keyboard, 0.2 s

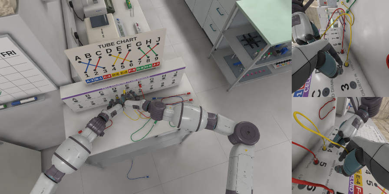R -109 960 496, -31 34 89, -95 -5 -31, 7, tips 21 38 153, 24 77 154, 9 55 93. L -203 1026 472, -22 50 83, -96 6 -29, 0, tips 16 -45 152, 24 -74 155, 9 -56 78. Base. Camera 2002, 0 90 44, 100 0 0

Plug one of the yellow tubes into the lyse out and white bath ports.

R> a1 r1 s2 x1 L> a24 r11 s18 z7 thumb 3 3 1 index 0 -1 0 middle 0 1 7
